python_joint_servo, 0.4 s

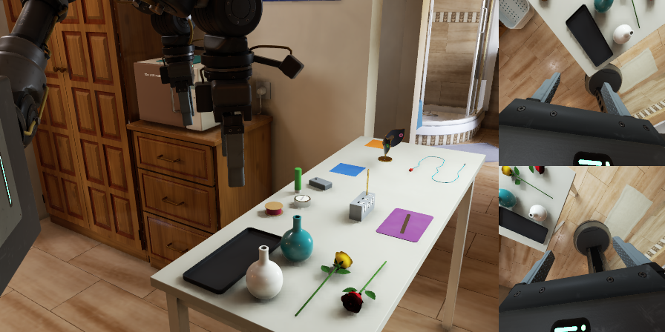R joints 150 -13 -131 91 -27 57 -155, 456 48 386, 0 0 -100, 0 -100 0, 110. L joints -8 129 19 121 -68 35 137, 390 449 355, 7 -3 -100, -4 -100 3, 78. Torso joints 733. Camera 414 -565 613, 10 93 -36, 99 -12 -3
right.servo_j([2.621, -0.222, -2.290, 1.588, -0.474, 0.994, -2.702])
right.gripper.move(0.110)
left.servo_j([-0.148, 2.257, 0.330, 2.109, -1.192, 0.606, 2.387])
left.gripper.move(0.078)
torso.move(0.733)

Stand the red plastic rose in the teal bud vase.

right.servo_j([2.618, -0.215, -2.295, 1.592, -0.472, 0.990, -2.707])
left.servo_j([0.096, 1.960, 0.220, 2.244, -1.179, 0.389, 2.239])
left.gripper.move(0.040)
